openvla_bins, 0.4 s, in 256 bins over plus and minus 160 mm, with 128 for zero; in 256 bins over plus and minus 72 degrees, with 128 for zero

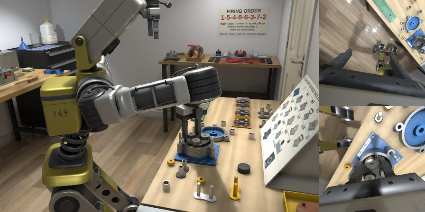R 121 105 1052, 2 94 35, 84 -21 50, 48. L -29 -337 1307, 3 94 35, 24 33 -91, 110. Base. Camera 1366, -3 -94 -35

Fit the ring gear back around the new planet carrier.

128 121 126 128 128 128 111 128 128 128 128 128 128 255 128 128 128
